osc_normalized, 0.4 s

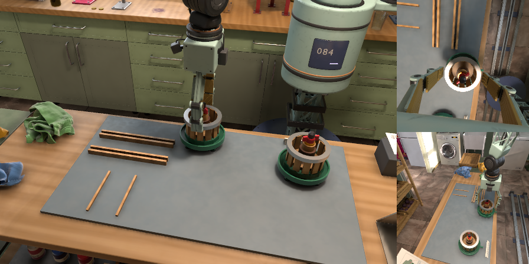R 569 -409 117, 0 0 -100, -100 7 0, 125. Camera 1368 -293 687, -77 -12 -62, -17 99 1

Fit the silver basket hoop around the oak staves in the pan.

[0.000, 0.000, 0.153, 0.000, 0.000, 0.000, -1.00]
